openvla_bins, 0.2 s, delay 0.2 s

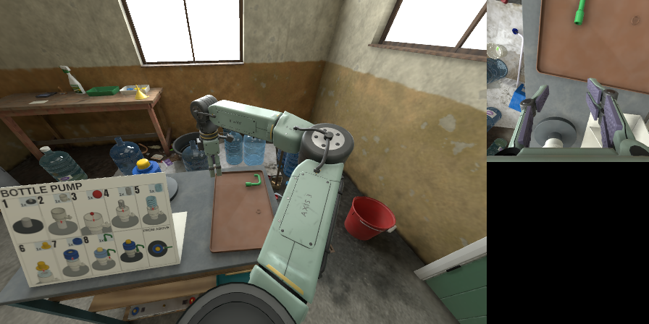R -120 19 668, 0 76 65, 27 63 -73, 66. Base. Camera 584, 0 -76 -65

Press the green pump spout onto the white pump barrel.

164 135 139 128 137 137 140 128 128 128
